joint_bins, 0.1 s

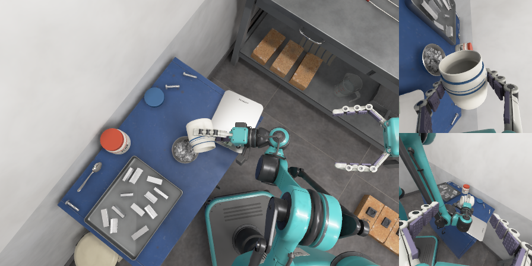R joints 22 5 125 66 100 85, 449 -102 399, 19 89 -41, 98 -20 1, 116. L joints -24 58 162 -73 99 4, 554 207 145, 25 92 -28, 6 28 96, 88. Torso joints 293. Camera 400 237 1030, 18 -3 -98, -16 -99 0

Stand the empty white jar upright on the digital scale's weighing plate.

128 128 128 128 128 128 255 125 126 127 131 123 102 171 128
